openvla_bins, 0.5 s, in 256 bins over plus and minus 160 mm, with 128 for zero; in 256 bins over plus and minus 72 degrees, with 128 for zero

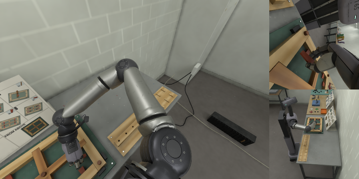R -244 298 448, -28 79 54, 62 58 -53, 16, tips 13 23 104, 20 51 106, 5 52 105, -9 36 47. Base. Head -56 48. Camera 589, 0 -67 -74

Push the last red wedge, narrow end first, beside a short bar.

127 137 136 128 128 128 5 128 128 128 128 128 128 128 128 128 128 128 128 128 128 128 128 128
